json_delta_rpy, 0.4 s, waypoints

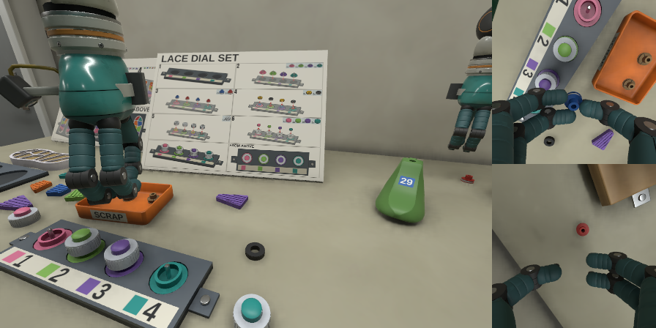R 501 -583 914, -1 -1 -100, -57 82 0, 25, tips 0 -22 130, 12 21 131, -12 20 131. L 454 58 928, 0 -1 -100, 100 -8 0, 7, tips 0 14 130, 12 -15 131, -12 -5 130. Base. Head -15 22. Camera 198 -24 1054, 90 -24 -37, -26 -97 0

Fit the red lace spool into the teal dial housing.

{"right": {"position": {"x": -28.4, "y": -3.9, "z": -47.7}, "rotation": {"roll": 0.0, "pitch": 0.3, "yaw": 0.0}, "thumb": {"thumb_x": 0.0, "thumb_y": -0.1, "thumb_z": 0.0}, "index": {"index_x": 0.0, "index_y": 0.1, "index_z": -0.1}, "middle": {"middle_x": 0.0, "middle_y": 0.1, "middle_z": -0.1}}, "left": {"position": {"x": -0.7, "y": -0.5, "z": 0.5}, "rotation": {"roll": 0.0, "pitch": -0.1, "yaw": 0.0}, "grip": 0.00, "thumb": {"thumb_x": 0.0, "thumb_y": -4.7, "thumb_z": -2.5}, "index": {"index_x": 0.0, "index_y": 7.2, "index_z": -3.8}, "middle": {"middle_x": 0.0, "middle_y": -1.0, "middle_z": 0.9}}, "base": {"forward": 0.0, "left": 0.1, "turn_left": 0.0}, "head": {"pan": -0.1, "tilt": 0.0}}
